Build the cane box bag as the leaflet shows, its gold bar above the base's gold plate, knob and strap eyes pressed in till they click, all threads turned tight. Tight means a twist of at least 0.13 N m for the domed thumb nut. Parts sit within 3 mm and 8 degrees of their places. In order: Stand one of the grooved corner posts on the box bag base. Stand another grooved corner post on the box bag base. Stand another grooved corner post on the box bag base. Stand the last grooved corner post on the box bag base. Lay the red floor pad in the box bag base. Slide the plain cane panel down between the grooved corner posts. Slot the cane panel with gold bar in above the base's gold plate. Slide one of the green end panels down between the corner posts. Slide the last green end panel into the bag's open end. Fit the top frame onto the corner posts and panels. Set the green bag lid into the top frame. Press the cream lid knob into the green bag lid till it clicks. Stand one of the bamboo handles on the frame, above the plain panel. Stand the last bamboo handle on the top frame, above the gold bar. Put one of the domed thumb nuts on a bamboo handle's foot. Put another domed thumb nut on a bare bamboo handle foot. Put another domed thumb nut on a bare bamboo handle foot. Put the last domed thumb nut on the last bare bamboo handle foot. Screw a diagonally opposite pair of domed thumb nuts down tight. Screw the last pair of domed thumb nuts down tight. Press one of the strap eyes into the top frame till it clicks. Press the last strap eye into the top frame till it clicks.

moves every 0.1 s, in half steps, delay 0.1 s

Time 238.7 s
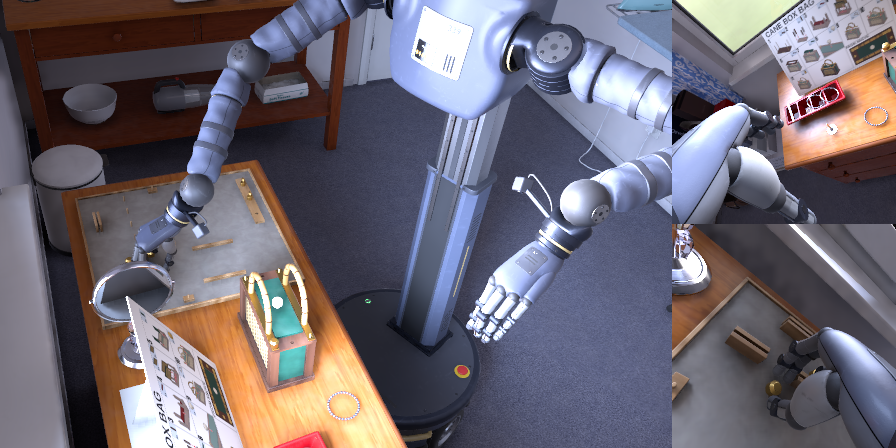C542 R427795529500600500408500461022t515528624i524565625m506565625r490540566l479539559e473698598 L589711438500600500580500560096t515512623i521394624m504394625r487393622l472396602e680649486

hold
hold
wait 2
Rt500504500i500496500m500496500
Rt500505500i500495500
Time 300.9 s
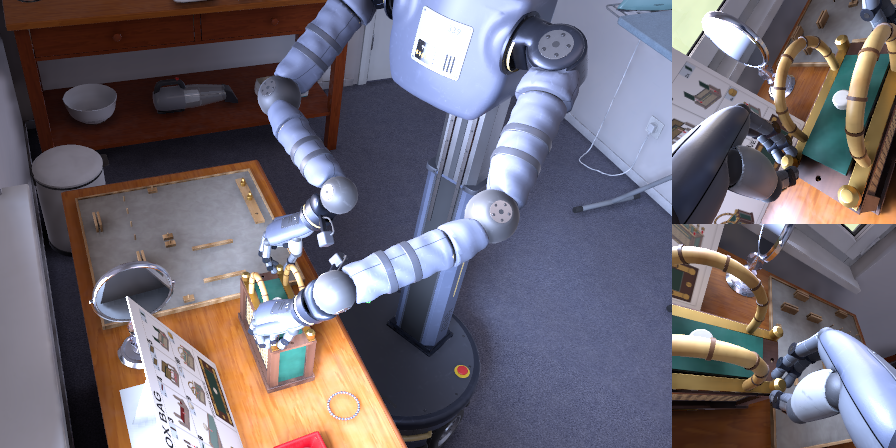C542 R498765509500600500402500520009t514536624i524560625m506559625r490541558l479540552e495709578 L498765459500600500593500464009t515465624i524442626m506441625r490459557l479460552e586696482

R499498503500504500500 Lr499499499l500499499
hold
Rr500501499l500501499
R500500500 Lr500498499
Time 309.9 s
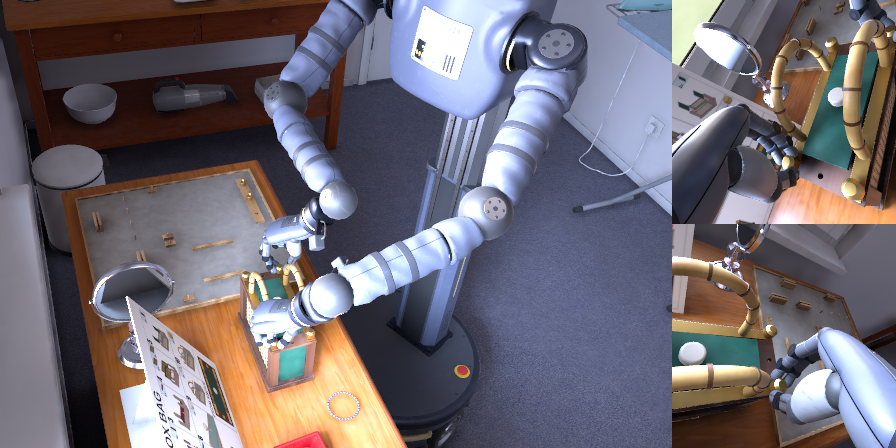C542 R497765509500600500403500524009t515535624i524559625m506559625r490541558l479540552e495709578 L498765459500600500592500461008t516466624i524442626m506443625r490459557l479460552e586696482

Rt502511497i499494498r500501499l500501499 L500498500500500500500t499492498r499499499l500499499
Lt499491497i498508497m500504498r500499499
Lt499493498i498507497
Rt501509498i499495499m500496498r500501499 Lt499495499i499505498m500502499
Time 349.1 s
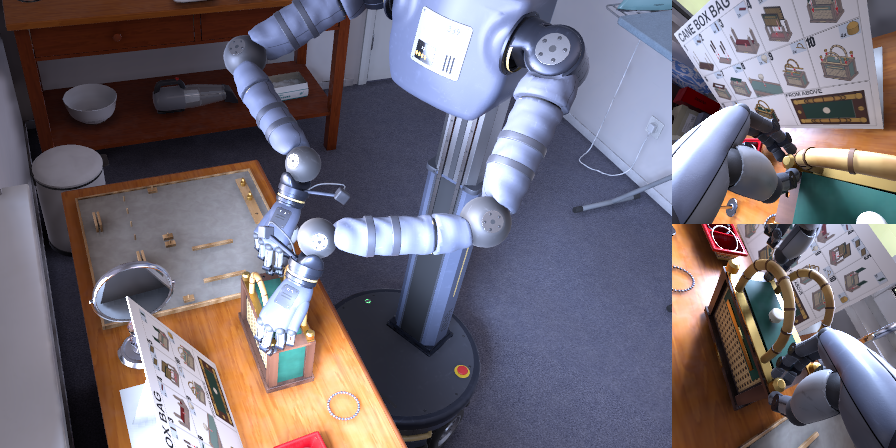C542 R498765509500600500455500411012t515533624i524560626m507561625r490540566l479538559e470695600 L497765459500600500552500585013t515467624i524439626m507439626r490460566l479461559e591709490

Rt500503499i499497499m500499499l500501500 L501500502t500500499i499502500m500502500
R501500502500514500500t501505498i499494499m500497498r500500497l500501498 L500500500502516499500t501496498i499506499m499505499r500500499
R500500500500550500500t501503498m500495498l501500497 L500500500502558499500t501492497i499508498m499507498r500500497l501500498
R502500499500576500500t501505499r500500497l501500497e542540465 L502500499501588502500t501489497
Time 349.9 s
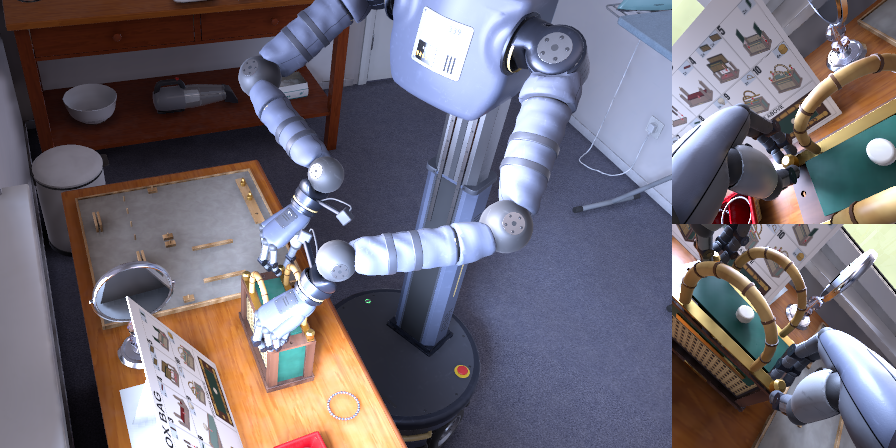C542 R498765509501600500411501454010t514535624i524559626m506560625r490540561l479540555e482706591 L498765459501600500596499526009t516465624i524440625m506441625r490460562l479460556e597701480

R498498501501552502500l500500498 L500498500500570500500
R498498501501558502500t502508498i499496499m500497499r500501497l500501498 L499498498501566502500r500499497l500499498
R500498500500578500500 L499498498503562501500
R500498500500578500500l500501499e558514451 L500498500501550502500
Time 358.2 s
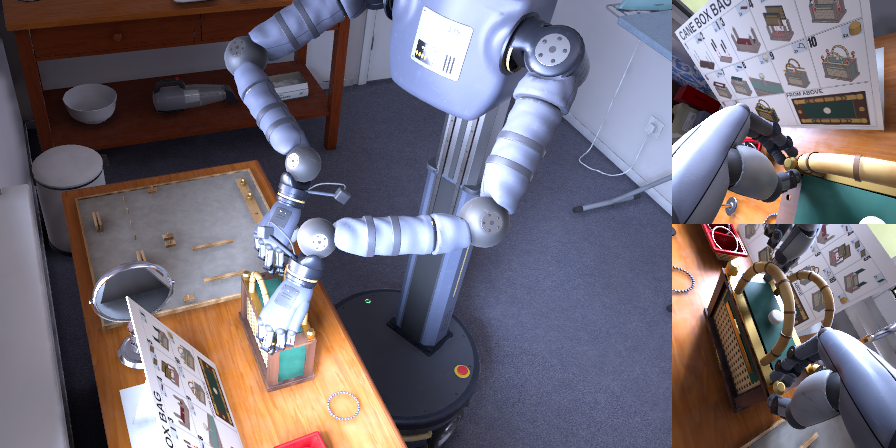C542 R498765509500600500455500411013t515531624i524558626m507559625r490540566l479539559e471696600 L497765459500600500552500585010t515468625i524442626m506442625r491460565l479461559e591710491

R500500500500574500500i499496499r500500497 L502500499500588500500r500500497l501500497
R502498499500576500500t501506499m499495498r500500497l501501497e544538460 L501500497502592499500i498507497m500505497r500500497
R502498499501570502500t501507499i499495499r500500497 L502500499503584501500l500500498
R500500500501562502500t501508498i499495498m499494497r500500497l500500498 L502500499501578502500m500505498r499500497l500500498
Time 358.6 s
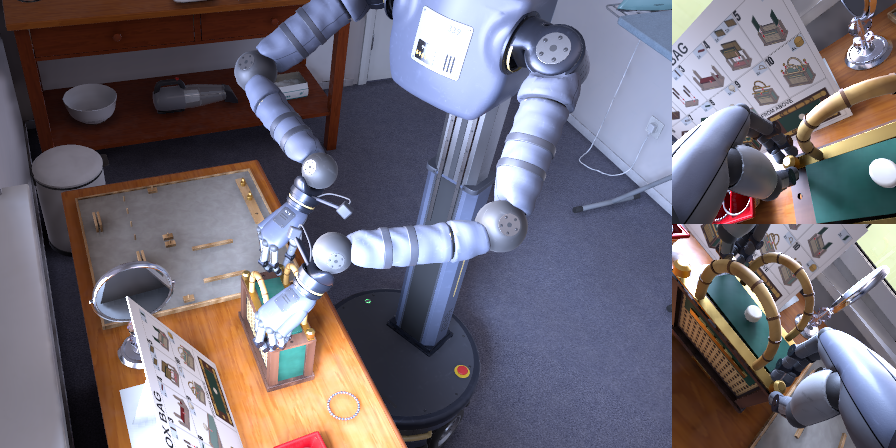C542 R498765509500600500418500443011t515533624i523558625m506560625r490540562l479540556e479704592 L497765460501600500591499541009t515466624i524442626m506442625r491460561l479461555e597704483

R500500500500556500500t501509497r500500497l500500498 L502498499501574502500e486466478
R500500500500554500500t501508498i499497499m500495498l500500498 L501498497500572500500r500499497l500499498
R500498500500562500500t501506499m500496499r500501498l500501498e545516459 L501498497500568500500
R500498500500582500500i500497499 L501498497501562502500
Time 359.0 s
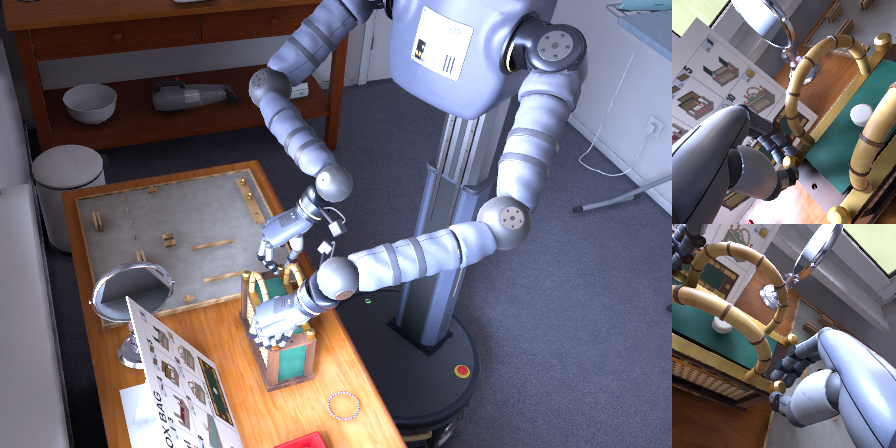C542 R498765509500600499401500483010t514533624i523558625m506559625r490540559l479540553e489709585 L498765459501600500599499487009t515466624i524441626m506442625r490460558l479460553e592698480

R500500500503576501500r500501499l500501499 L499498498501548502500t502489497i498508498r499499499l500499499
R503500501503540501500t501507498r499501499l500501499 L500498500501524502500
Rm500496498
Rt502507498r500501499 Lt500489496i499509497r500499499l500499499
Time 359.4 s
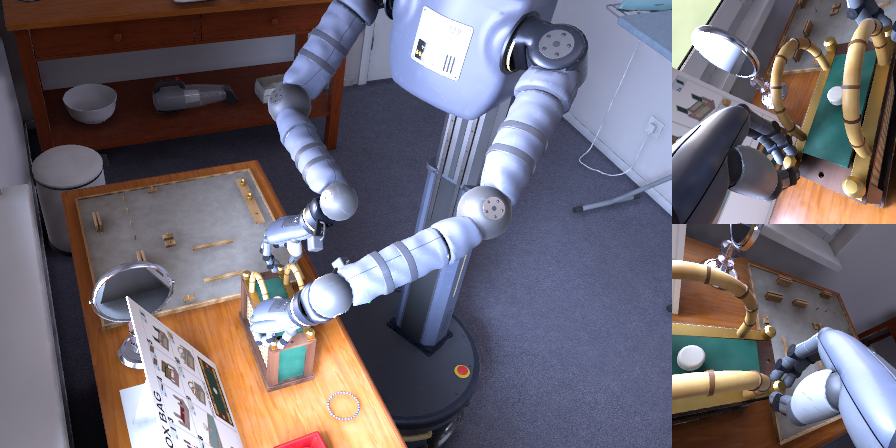C542 R498765509500600500403500525010t514534624i524558625m506559625r490541557l478541552e497711579 L497765459499600500592501460009t516466624i524441626m506442625r490459557l478459552e586696482

R500500500500500500500r500501499
hold
hold
hold
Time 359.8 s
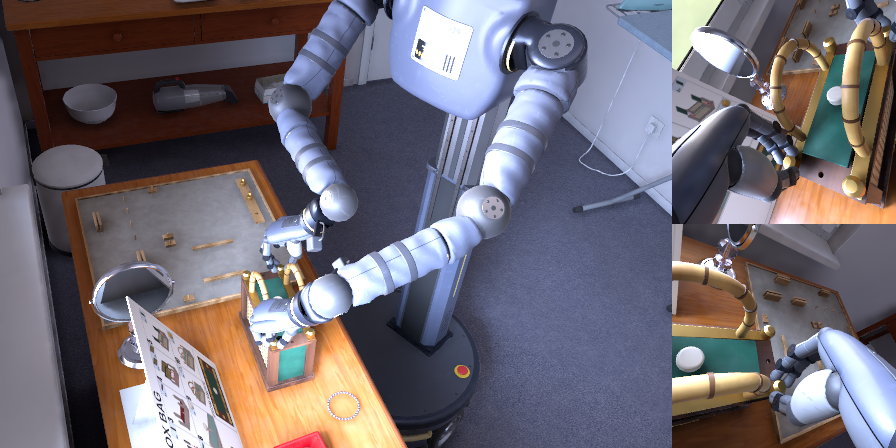C542 R498765509500600500403500525010t514534624i524558625m506559625r490542556l478541551e497711579 L497765459500600500592500461009t515466624i525442626m506442625r490458556l478458551e586696482

hold
R502498499
hold
Rt502508498i499496499m500495498r500501499
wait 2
Rt501504499i499498499m500497499 Lt501494498i499504498m500502499
R499498498500492500500t500501500i500499500m500499500 L502498499499496498500t500499500i500501500m500501500
R499498498500458500500t500499500i500501500m500501500e464490522 L502498499499478498500t500501500i500499500m500499500
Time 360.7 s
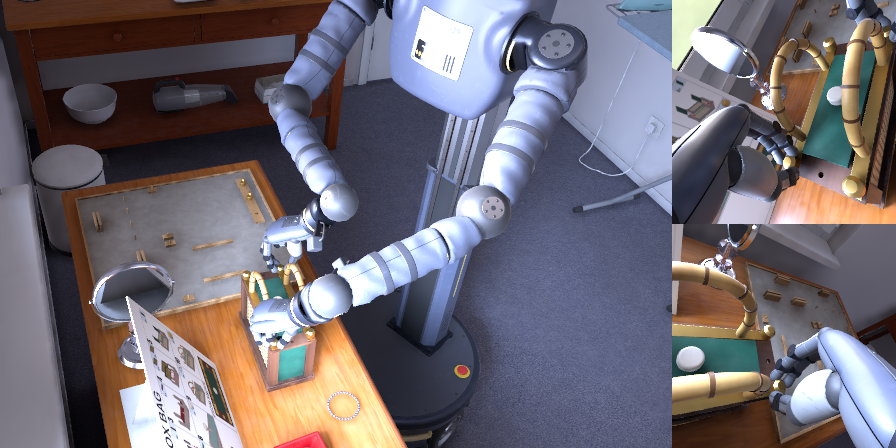C542 R498765509500600500403500524010t514534624i524558625m506559625r490543556l478541551e496710579 L497765459500600500592500461010t515467624i525442626m506442625r490458556l478458551e586696482

R500498500498424501500t500497500i500503500m500503500 L502500499500456500500t500502500i500497500m500497500
R501500502500422500500t500496500i500504500m500504500 L501500502500440500500t500503500i500496500m500496500
R502500504500438500500e453480538 L501498502500432500500t500504500i500493500m500496500r500501502l500501501
R501500502500446500500t500499500i500503500r500498502l500499502 L501500502500430500500t500502500i499495500m500497500r500500504l501502503
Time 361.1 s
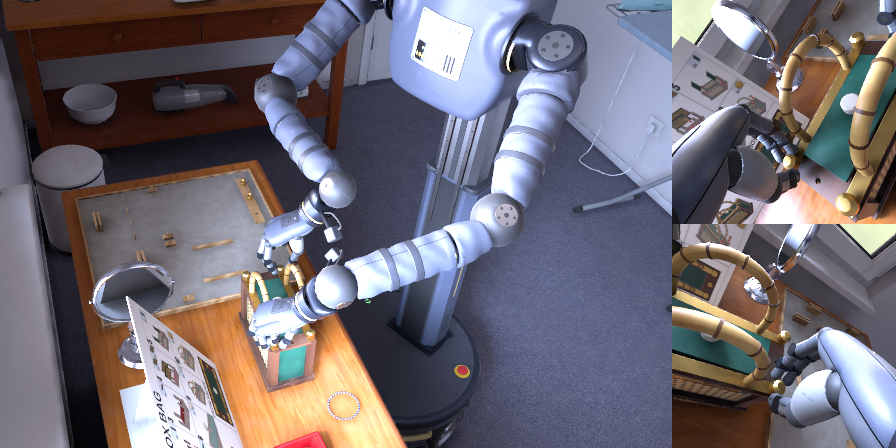C542 R498765509500600500403500476018t514530624i524562625m506563625r490543556l478541551e485707587 L498765459501600500600499495017t515469624i525438626m506438625r490458556l478458551e596699480

R500500500500446500500t501500500i500503500m500501500r500497504l500499504 L501502502501428502500t500501500i499498500m500498500r500501503l501502506
R498500501499444498500t501500500r500498506l500499503 L499500503501426502500r500501506l500500504
R499500503499440498500l501499505e458470535 L498498501500422500500l500500502
R499500503499428498500 L496500502499412498500i500501499r500501504l500500502
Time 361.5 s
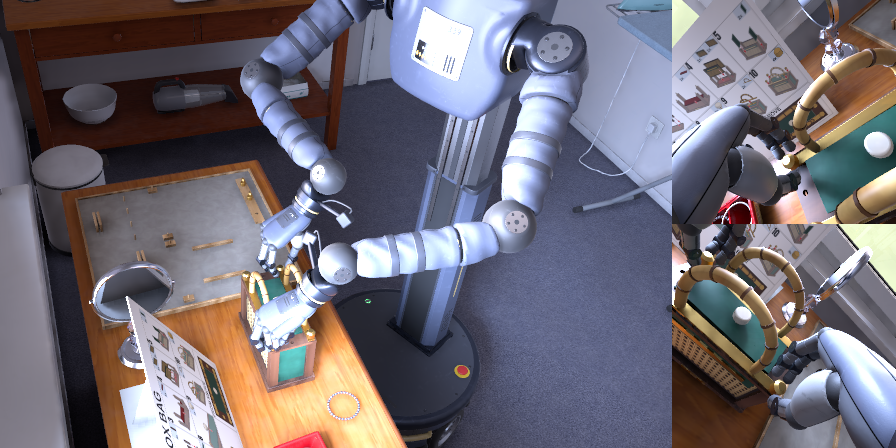C542 R498765509500600500421500438020t515529624i524565625m506564626r490540561l478540555e476702595 L498765459500600500588500548021t515471624i524434626m506435625r490460562l478460556e597704483

R498498501499422498500r500500502l501499503 L498500501499406498500r500500502
R500498500499448498500i500501500r500500502 L500500500500438500500r500500502
R499500498500482500500r500500502l500500501 L502502499500476500500l500500501
Rr500500502l500500501
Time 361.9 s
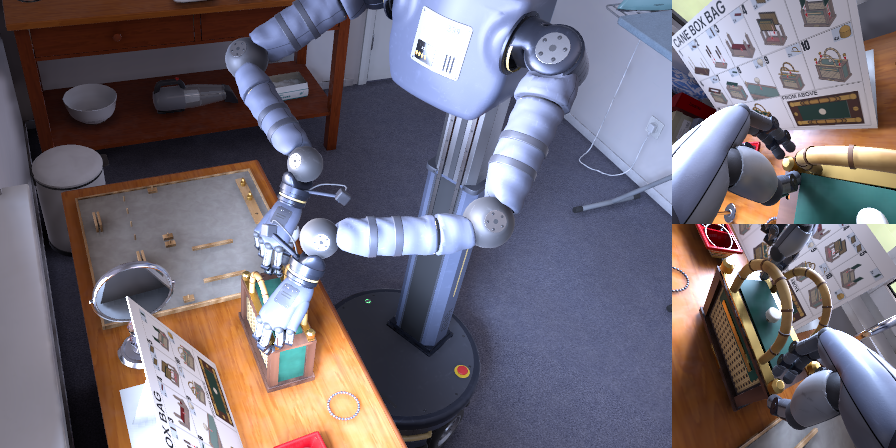C542 R497765509500600500455500411020t515529624i524565625m506564626r490540564l479539559e471696600 L497765460499600500553500585021t515471624i524435625m506435625r490460566l478460558e591708489

R504500498500500500500
Rr500500501 Ll501501501
hold
L496502502
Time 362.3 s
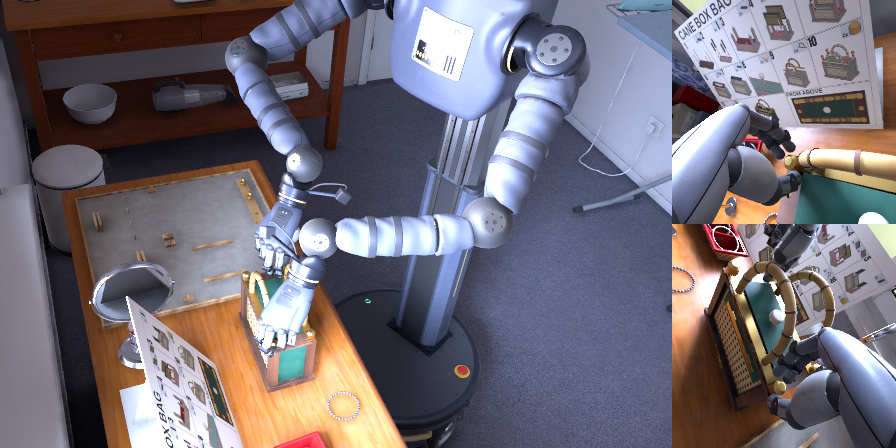C542 R498765509500600500456500410020t515529624i524565625m506564626r490540566l479539559e471696600 L498765459500600500552500586021t515471624i524435625m506435625r490460566l478461559e591708489

R499502503
hold
R500500500 L500500500
hold
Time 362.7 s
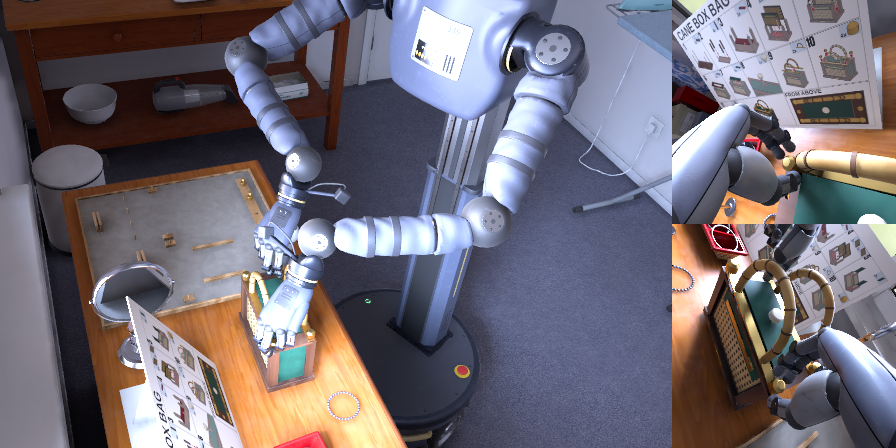C542 R498765509500600500455500411020t515529624i524565625m506564626r490540566l479539559e471696600 L497765459500600500552500585021t515471624i524435625m506435625r490460566l479461560e591708490

hold
Rt500505500i500496500m500495500 Lt500495500i500504500m500505500
R500500500500498500500 L500500500500498500500
Ri500496500m500494500 Lt500495500i500504500m500505500
Ri500495500m500494500 Lt501500500i500504500m500506500
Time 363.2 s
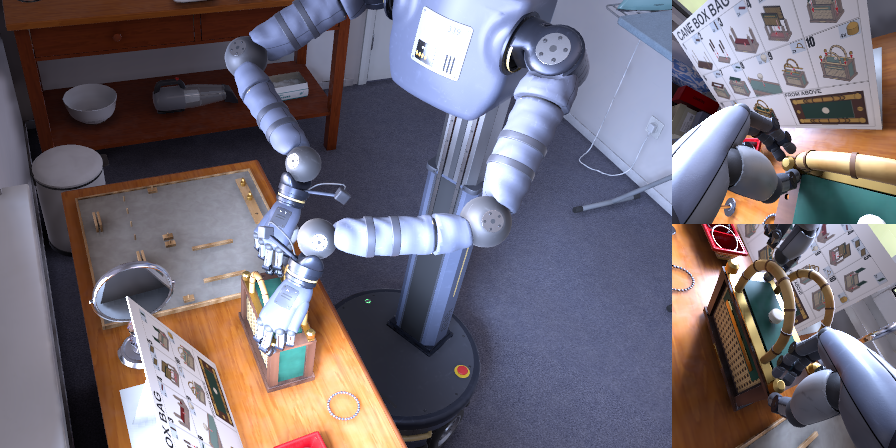C542 R498765509500600500456500410013t515533624i524562625m506560626r490540566l479539559e470696600 L497765459500600500551500586014t515468625i524439625m506439626r490460566l479461560e590708490

Rt500501500i499500500m500499499 Lt500501500i500504501m500501500
R500500500500508500500t501505498i499498499m500498498e502498495 L500500500500510500500i500504500m500500499
R501500502500540500500t501510497i499497499m500497498r500500497l500500498e518518481 L501500502500546500500i499506500
R502500499500572500500t501512496i499495498m500495497l501500497 L503500501500584500500t500497499i499502499m500502499
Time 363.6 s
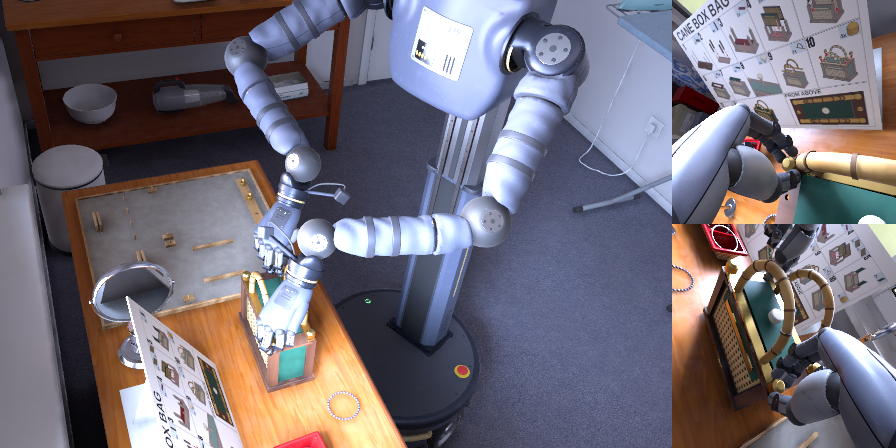C542 R497765509500600500451500413011t515533624i524561625m506558625r490540566l479539559e472697599 L497765459500600500558500582013t515469625i524443626m506440626r490460566l479461560e593707488

R504498498500578500500t501511497m500496498r500500497 L504500498500592500500t501493498i499503499m500505499r500500499l500500499
R503498497501568502500i499494498m500496498r500500497l501501497e542530460 L504500498500584500500t501489497i499505498m500507498r500500497l500500497
R501498497501562502500m500496499r500500497 L502498499501576502500t501488497i499507497l501500497
R499498498498556501500t504510497r500500497l500500498 L500498500503572501500t500489497r500500497
